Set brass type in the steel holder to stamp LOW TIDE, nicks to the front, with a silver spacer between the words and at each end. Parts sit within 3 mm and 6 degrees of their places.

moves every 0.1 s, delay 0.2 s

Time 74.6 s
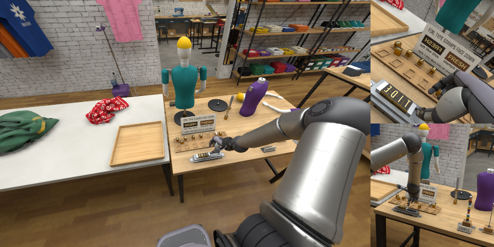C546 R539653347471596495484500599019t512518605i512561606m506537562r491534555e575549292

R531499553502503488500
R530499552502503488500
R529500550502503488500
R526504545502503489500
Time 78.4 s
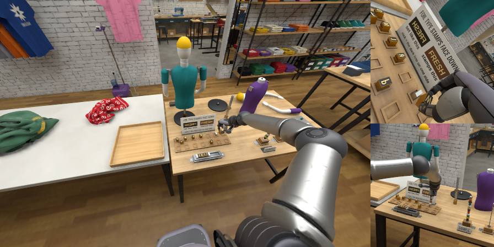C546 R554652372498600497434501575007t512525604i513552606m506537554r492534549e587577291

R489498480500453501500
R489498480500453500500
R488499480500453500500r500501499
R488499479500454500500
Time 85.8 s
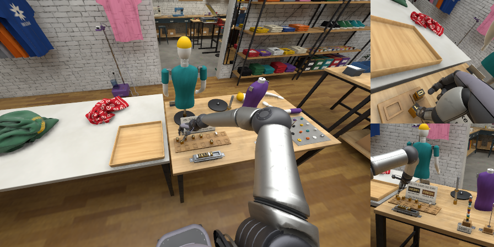C546 R492654365472595485455501589018t513518605i513561606m505537562r492534555e554565309

R491514506501522502500
R495513503501512501500
R498509501
R499503500500502500500
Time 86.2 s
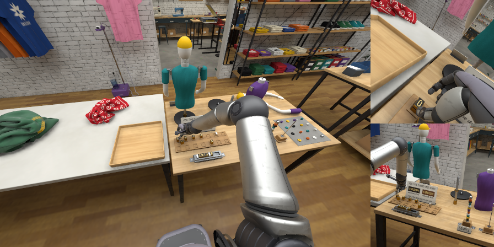C546 R489658368467594493479500598018t513518605i513561606m505537562r492534555e540561310

hold
hold
hold
R498506498
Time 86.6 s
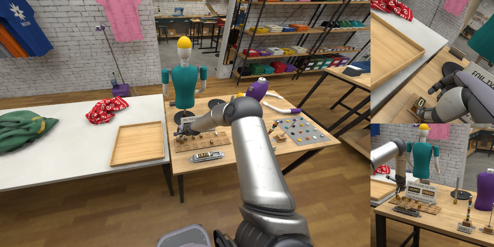C546 R489659368466594493480500598018t513518605i513561606m505537562r492534555e538561310

R497512498500501500500
R496515498
R497512498
R498507498
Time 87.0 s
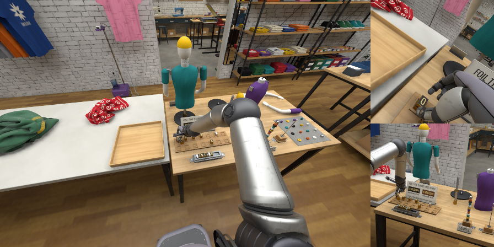C546 R488662368466594493481500598018t513518605i513561606m505537562r492534555e537564311

R499503499
hold
hold
hold
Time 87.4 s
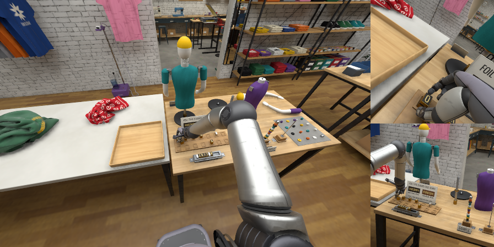C546 R488664368466594493481500598018t513518605i513561606m505537562r492534555e537565311

Rt500506500i500493500
hold
Rt500506500i500493500
Rt500505500i500493500
Rt500501500
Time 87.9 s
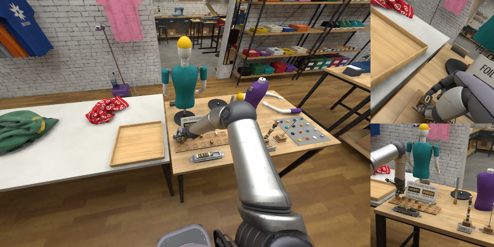C546 R488664368466594493481500598010t513523605i513555606m505537562r492534555e537565311

Rt500507498i501492498m500500499
Rt501514496i502487495m500500497r500500498
Rt502520493i503483493
R499493499m500500497r500500498
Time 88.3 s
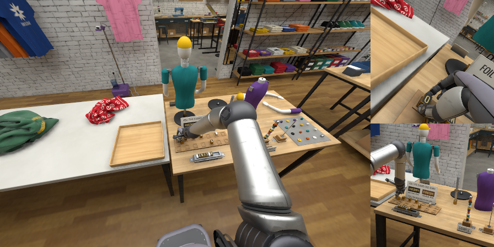C546 R488664368466594493481500598008t512524605i513552606m505537561r492534555e537565311

R499483499t502520493i503482493m500500497r500500498
R506472495t502519494r500500498
R518465490m500500497r500500498
R534468483
